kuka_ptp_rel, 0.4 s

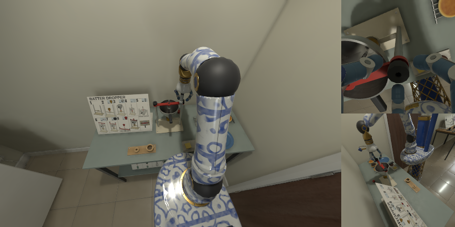R joints 2 20 -5 97 2 63 139, 511 -47 289, 0 1 -100, -84 -54 -1, 43, tips 0 -30 146, 26 15 146, -25 14 146. Torso joints 587. Base. Camera 14 135 806, 61 -13 -78, -21 -98 0

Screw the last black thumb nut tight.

PTP_REL {A1 5.75, A2 -0.23, A3 7.21, A4 0.41, A5 -2.51, A6 -0.57, A7 -45.46}
GRIP(43.5)
